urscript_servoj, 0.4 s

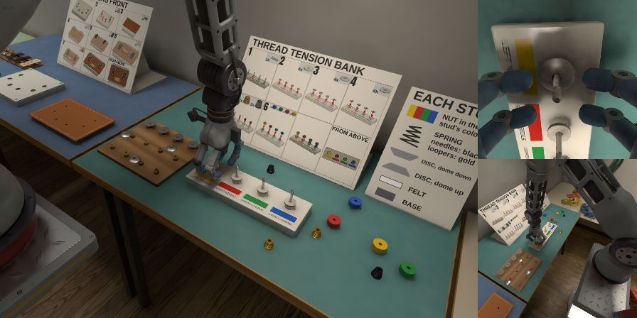R joints 8 50 117 1 14 -10, 642 -66 41, -1 1 -100, 100 1 -1, 40, tips 18 -28 131, 18 29 131, -18 27 130, -18 -27 130. Torso joints 573. Base. Camera 120 -429 575, 68 40 -62, 55 -84 6
servoj([0.1419, 0.8649, 2.0370, 0.0180, 0.2462, -0.1697])
rq_move(173)
set_thumb([0.018, -0.028, 0.131])
set_index([0.018, 0.029, 0.131])
set_middle([-0.018, 0.027, 0.130])
set_ring([-0.018, -0.027, 0.130])
set_torso([0.573])
set_base([0.000, 0.000, 0.0000])

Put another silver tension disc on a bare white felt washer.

servoj([0.1419, 0.8297, 2.0470, 0.0164, 0.2714, -0.1680])
rq_move(177)
set_index([0.018, 0.028, 0.131])
set_middle([-0.018, 0.027, 0.131])
set_ring([-0.018, -0.028, 0.131])
